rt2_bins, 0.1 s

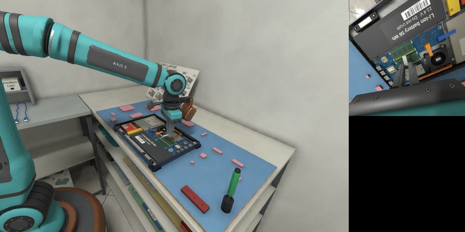R 614 -80 65, 0 1 -100, 7 100 1, 11. Camera 328 -593 431, 46 78 -43, 87 -49 5

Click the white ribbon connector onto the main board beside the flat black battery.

0 124 117 127 128 128 138 255
